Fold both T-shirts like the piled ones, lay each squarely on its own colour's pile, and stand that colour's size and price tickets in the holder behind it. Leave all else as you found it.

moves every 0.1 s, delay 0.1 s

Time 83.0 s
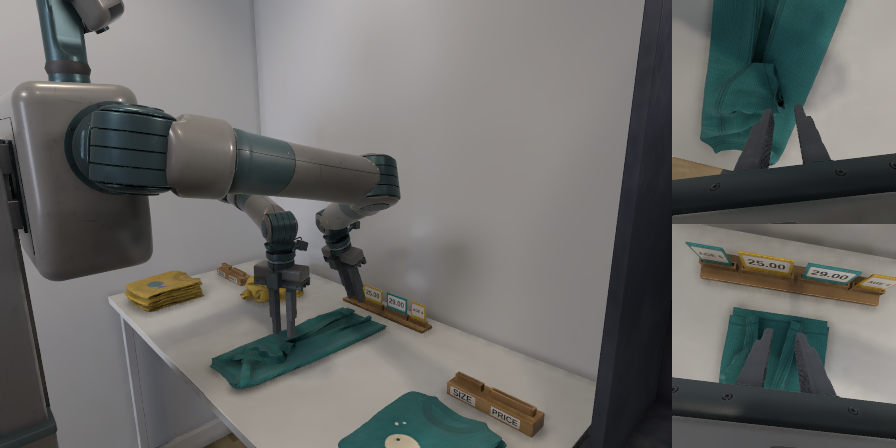C513 R511623548526594523567500425031e515524457 L464622491499600500592501461029e418536560

R500479466497502503500 L484485513500504499500
R499476459497503504500 L481482515500505500500
R499474454496503505500 L478481518500506500500
R499472451496503506504 L477480519500507500504
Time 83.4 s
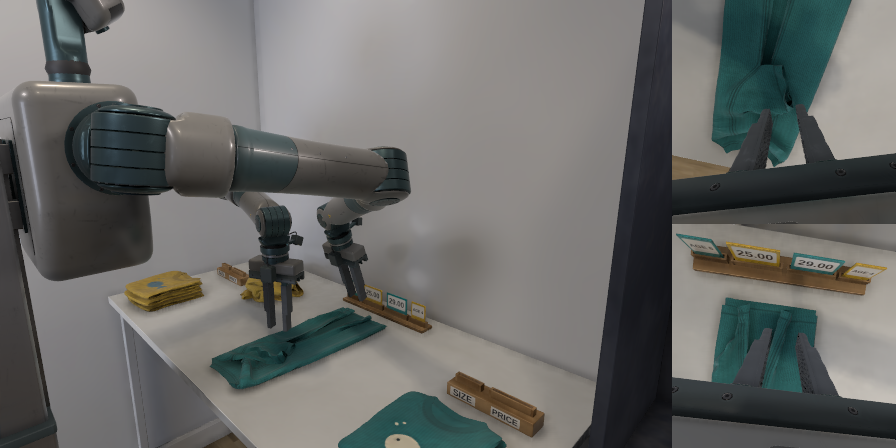C513 R512616536523595519565500424034e522519449 L459617496500600500590500456034e413533566

R500470448495503506500 L476478521500507500500
R499468446495504506500 L474477521500507500500
R497467444495504506500 L473476522500507500500
R493466444495504507504 L473475522500507500504
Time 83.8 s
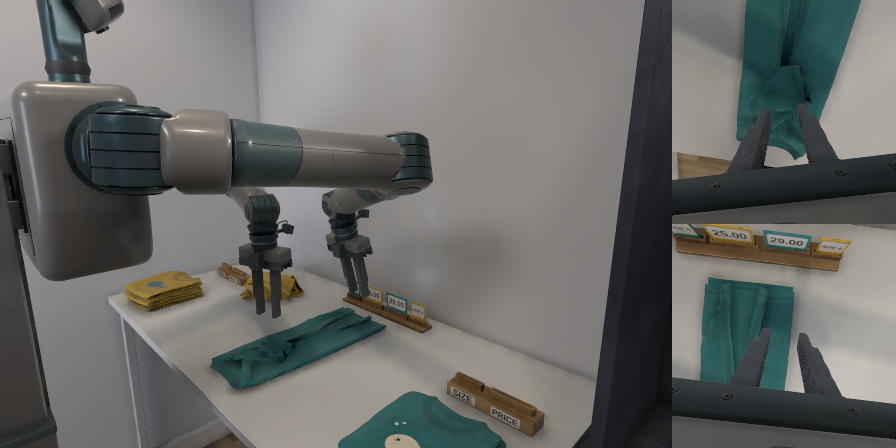C513 R512606520518597514562500421038e529511436 L451610503501600500586499449038e406527573

R483467445495504507500 L473474522500506501500
R473468448495504507500 L474472521501505501500
R465470451495504506500 L474472521501504501500
R462471453495503506500 L474471521500504500500
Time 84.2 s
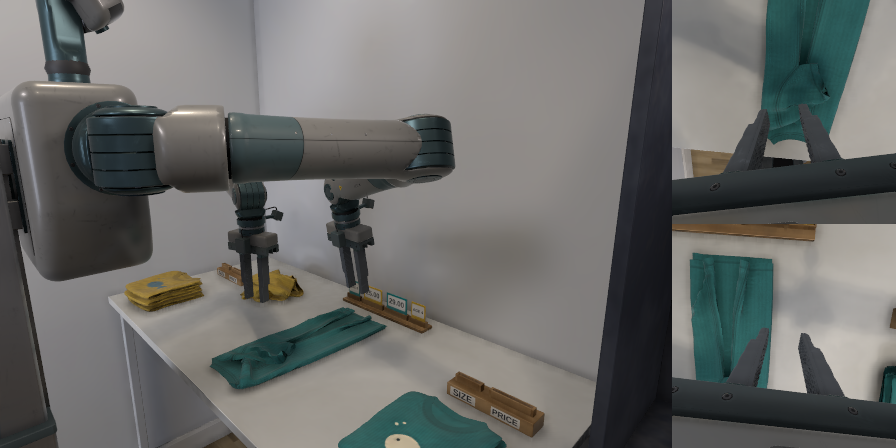C513 R507597504511599509558500419042e533505424 L443601509501600500583499444042e397520579

R462472455495503506500e505482478 L475472520500504500500e470475518
R463473457496503506503e503482481 L476473519500503500503
R465475459496503506500 L478475518500503500500
R467477461496503506500 L479477516500503501500
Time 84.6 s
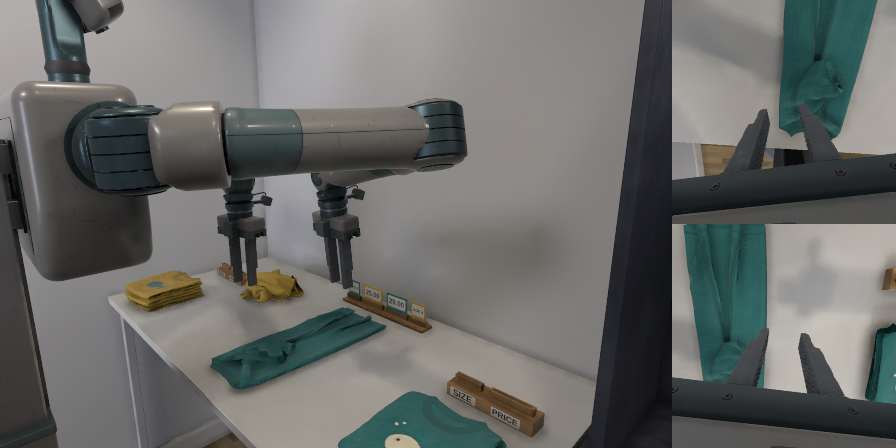C513 R497589491507600505556500417045e535499417 L436594515501600500581499441045e387513584

R469478464496503505500 L481478515
R473480468497503505500 L482480513500502501500
R481486478 L487486510
R489492487498501502500
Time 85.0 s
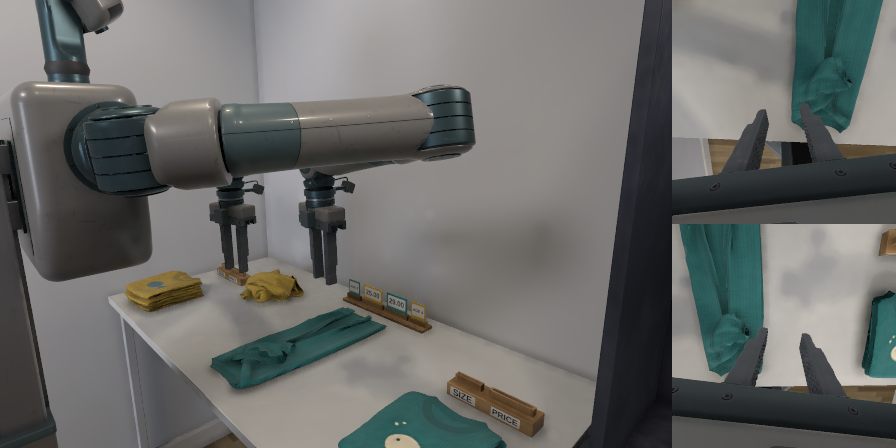C513 R488582480501600501553500415045e536497411 L430587519501600500580499439045e379508587

hold
hold
hold
hold
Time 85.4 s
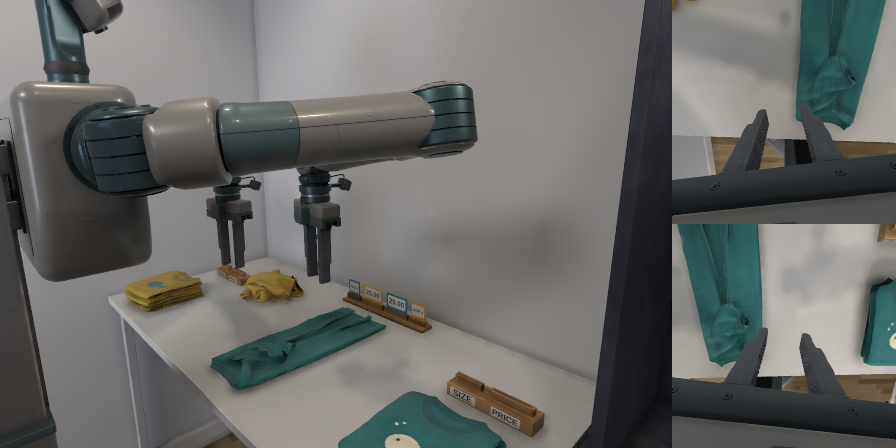C513 R487581478500600500553500415045e536496411 L429586520500600500579500439045e378507587

hold
hold
L499499498
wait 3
R501502503501503501500 L504501502500498499500
R504504507501506501500 L509503505499495499500
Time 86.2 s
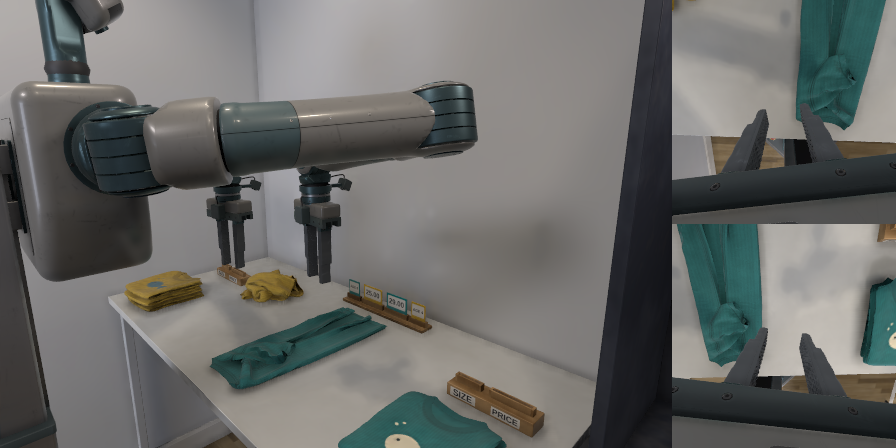C513 R487581478500600500553500415045e536496411 L429586520500600500579499439045e378508587

R507507511501509502500 L515505509498491499500
R510508514501511502500 L518506511498489499500
R512510517502513503500 L522507514497487499500
R513511519502515503500e500509504 L525507515497485499500
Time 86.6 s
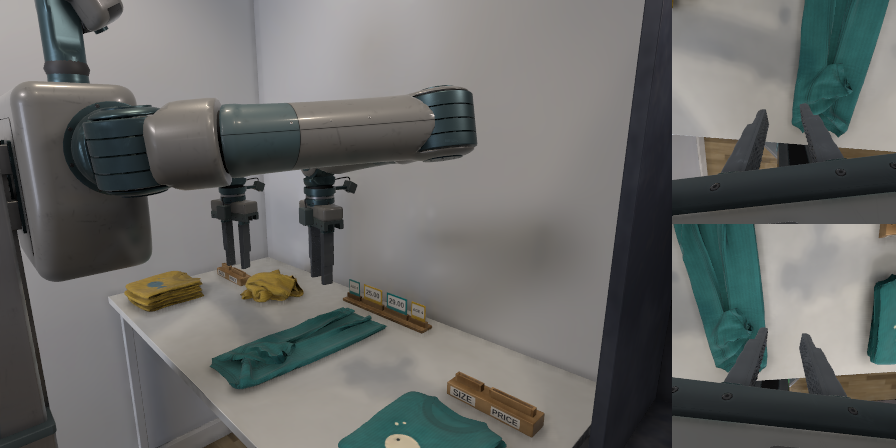C513 R489584482498600500545501410045e536499412 L433588523501600498584498446045e377509587

R514512521503517503500e500509504 L528508517497483499500
R516513523503518503500 L530509518497482499500
R517515525503520504500 L533511520496481498500
R519515526503521504497 L535511521496479498500e502508499
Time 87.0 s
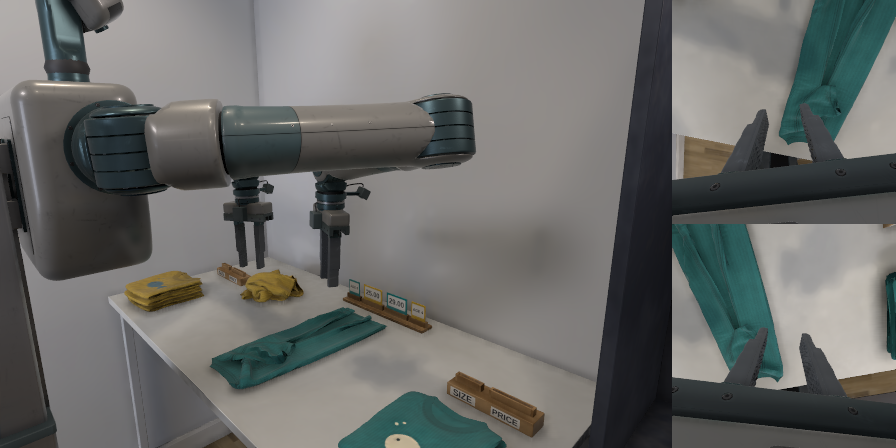C513 R494588489495600503528505404045e536502413 L442591529502600495593496463045e377512587

R520516528503522504500 L537511523495478498500
R521516529503523504500 L539512524496477498497
R521517530503524504500 L540512525495477498500
R522518531503524505500 L541513525495476497500
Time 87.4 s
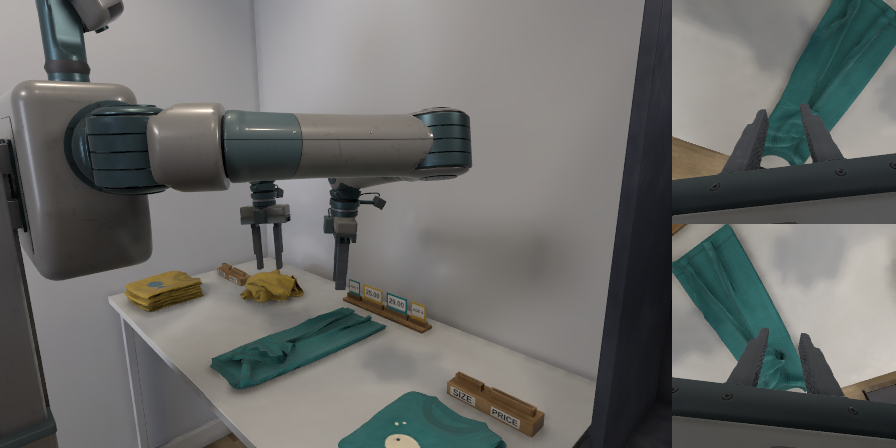C513 R500593498491599508503508400042e535507416 L454595537506599490599493486042e378515587

R522520532503524505500 L542515525495476498500
R522523534503524505500 L544519524495476498500
R522526538502524506500 L546524523494477499500
R523530540502523507500 L547529522493477499500
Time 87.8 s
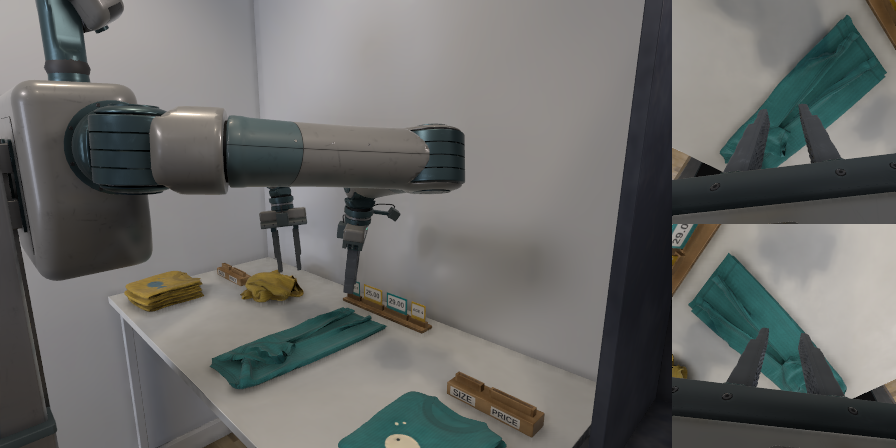C513 R507600509488598512477509403042e534514420 L467600545510599487599491512042e383520585

R522532541502522508500e489527530 L548531521492478499500
R522533541502521508500 L547532521492478499500
R521531539502521507500 L545531520493479500500
R520529537502520506500 L543530518493480500500
